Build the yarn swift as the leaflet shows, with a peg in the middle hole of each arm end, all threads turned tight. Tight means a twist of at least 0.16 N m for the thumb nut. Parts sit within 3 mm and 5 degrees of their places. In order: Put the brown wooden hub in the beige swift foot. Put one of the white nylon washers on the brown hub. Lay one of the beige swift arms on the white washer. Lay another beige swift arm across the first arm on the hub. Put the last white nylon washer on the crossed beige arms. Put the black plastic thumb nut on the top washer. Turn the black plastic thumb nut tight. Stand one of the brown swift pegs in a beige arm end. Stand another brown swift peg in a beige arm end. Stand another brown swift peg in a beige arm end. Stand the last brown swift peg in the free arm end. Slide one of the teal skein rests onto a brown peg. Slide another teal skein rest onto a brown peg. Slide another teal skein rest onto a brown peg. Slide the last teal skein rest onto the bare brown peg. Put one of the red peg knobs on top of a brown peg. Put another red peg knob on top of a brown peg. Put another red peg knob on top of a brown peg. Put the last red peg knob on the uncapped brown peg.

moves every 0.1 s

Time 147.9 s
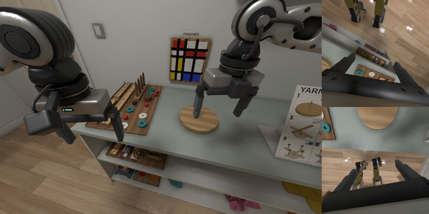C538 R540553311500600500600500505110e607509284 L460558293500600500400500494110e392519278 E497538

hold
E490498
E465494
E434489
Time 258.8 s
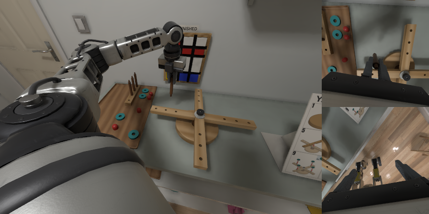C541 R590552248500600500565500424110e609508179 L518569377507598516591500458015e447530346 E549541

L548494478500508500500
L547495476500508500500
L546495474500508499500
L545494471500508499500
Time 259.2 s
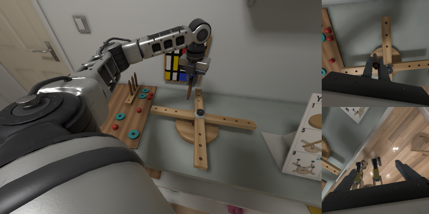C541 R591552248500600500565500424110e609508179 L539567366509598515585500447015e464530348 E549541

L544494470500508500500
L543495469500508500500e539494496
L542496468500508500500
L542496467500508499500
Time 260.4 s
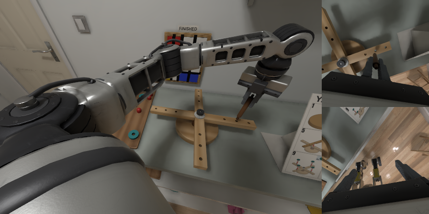C541 R590552248500600500565500424110e609508179 L582568333513598513570500429015e506529337 E549541

hold
hold
L502501502
L504503503
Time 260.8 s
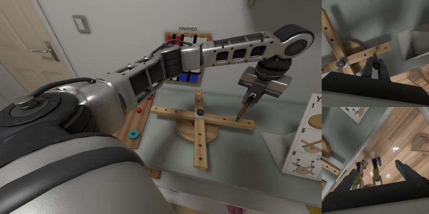C541 R591552248500600500565500424110e609508179 L583568333513598513570500429015e506529336 E549541

L505505503
L504505504
L503506503
Re500501500 L502507501e501499500
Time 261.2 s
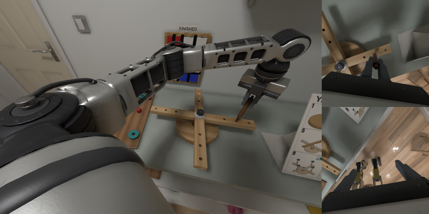C541 R591552248500600500565500424110e609508179 L585571335512598512570500428015e507530336 E549541

L501508500
L500509500
L500511500
L500510500
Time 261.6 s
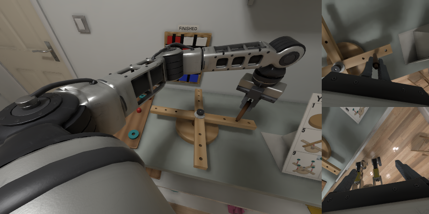C541 R591552248500600500565500424110e609508179 L585574335513598513570500428015e507530336 E549541

L500508500
L500507500
L500504500
hold
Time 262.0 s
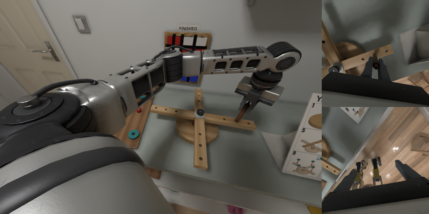C541 R591552248500600500565500424110e609508179 L585577334513598513570500428015e507532336 E549541

hold
L500500500500500500519
hold
hold
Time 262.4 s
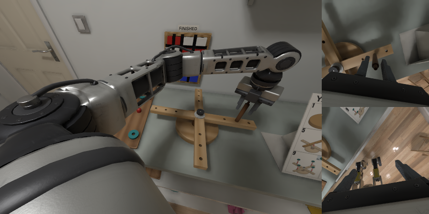C541 R591552248500600500565500424110e609508179 L585577334513598513570500429034e507532336 E549541

hold
L500496500
L500490500
L500483500
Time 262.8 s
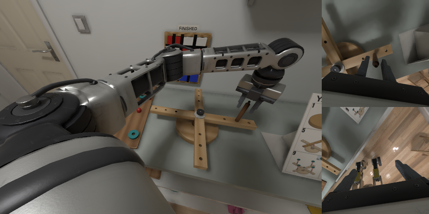C541 R591552248500600500565500424110e609508179 L585574335513598513570500428034e507531336 E549541

L500479500
L500476500
L500474500
L496477502
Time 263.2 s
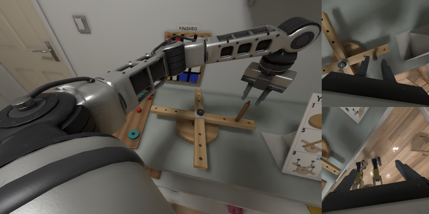C541 R591552248500600500565500424110e609508179 L585563335513598513570500428034e508526335 E549541

L487481507500499501500
L475486514499497501500
L463491521499495500500
L455496525499493501500e460500519
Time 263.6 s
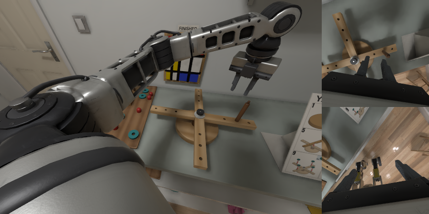C541 R590552248500600500565500424110e609508179 L572558342511599513574500433034e499524340 E549541

L452499526498491502500e457500517
L451500527498490502500
L450501527498490501500
L451503526498490501500
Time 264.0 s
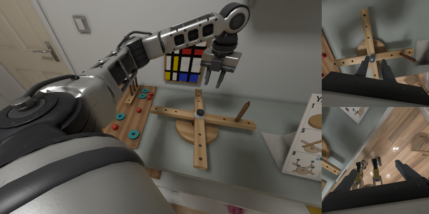C541 R591552248500600500565500424110e609509179 L550558354508599511583499444034e480526347 E549541

L452503526498490502500
L452504526498489502500
L451504527498489501500
L451504527498490501500
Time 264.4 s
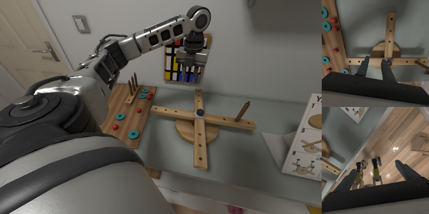C541 R590552248500600500565500424110e609509179 L529560366505599509591499459034e461528348 E549541

L452505526498490502500
L452505526498490501500
L451505526498490501500
L451506526498490501500
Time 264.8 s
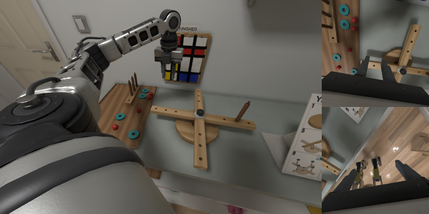C541 R590552248500600500565500424110e609508179 L507562377502600506596500473034e445529345 E549541

L452506526499490501500
L452506526499489501500
L452507526498489501500
L453507527498490500500
